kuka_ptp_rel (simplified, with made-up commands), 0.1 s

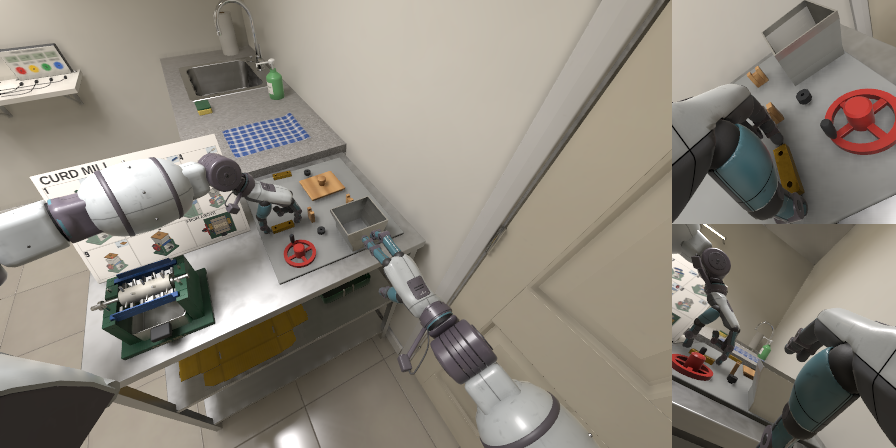R joints -4 35 -28 131 -7 -16 32, 480 -28 981, 63 44 -64, 53 36 77, 119, tips 21 -13 152, 30 129 154, 6 129 155. L joints 56 60 -66 100 84 -46 -25, 631 268 917, 0 0 -100, -58 82 0, 50, tips 22 -9 154, 22 -106 155, 9 -54 92. Torso joints 569. Base. Camera 104 13 1546, 66 11 -75, 16 -99 0

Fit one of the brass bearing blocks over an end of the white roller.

R: PTP_REL {A1 0.13, A2 0.03, A3 0.04, A4 0.13, A5 0.01, A6 -0.06, A7 -0.01}
L: PTP_REL {A1 1.11, A2 0.23, A3 -1.36, A4 0.06, A5 0.32, A6 0.63, A7 0.12}
L: GRIP(53.2)
L: SET_thumb({thumb_x 1.0, thumb_y -2.6, thumb_z 0.0})
L: SET_index({index_x 0.0, index_y 1.4, index_z 0.1})
